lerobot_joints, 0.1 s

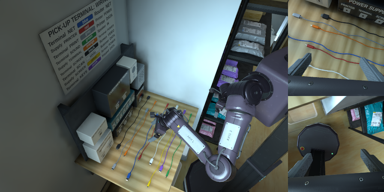R joints -5 14 -53 115 -7 -108 39, 263 -20 109, 2 -17 -99, 35 -92 16, 110. L joints -45 42 29 122 -47 -58 109, 329 476 147, 33 38 -87, 76 -65 0, 110. Torso joints 915. Base. Camera -182 835 1110, 59 -35 -73, -51 -86 0
{"right_j1.pos": -4.9, "right_j2.pos": 14.3, "right_j3.pos": -52.8, "right_j4.pos": 114.9, "right_j5.pos": -6.5, "right_j6.pos": -107.5, "right_j7.pos": 39.3, "right_grip.pos": 100, "left_j1.pos": -45.3, "left_j2.pos": 41.7, "left_j3.pos": 29.4, "left_j4.pos": 122.4, "left_j5.pos": -47.5, "left_j6.pos": -58.5, "left_j7.pos": 109.0, "left_grip.pos": 100, "t1.pos": 914.6, "forward.pos": 0.0, "left.pos": 0.0, "turn_left.pos": 0.0}

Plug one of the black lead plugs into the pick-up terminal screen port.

{"right_j1.pos": -4.9, "right_j2.pos": 14.3, "right_j3.pos": -52.8, "right_j4.pos": 114.9, "right_j5.pos": -6.5, "right_j6.pos": -107.5, "right_j7.pos": 39.3, "right_grip.pos": 100, "left_j1.pos": -43.8, "left_j2.pos": 41.0, "left_j3.pos": 27.0, "left_j4.pos": 120.4, "left_j5.pos": -44.1, "left_j6.pos": -62.0, "left_j7.pos": 110.6, "left_grip.pos": 65, "t1.pos": 914.6, "forward.pos": 0.0, "left.pos": -0.1, "turn_left.pos": 0.0}
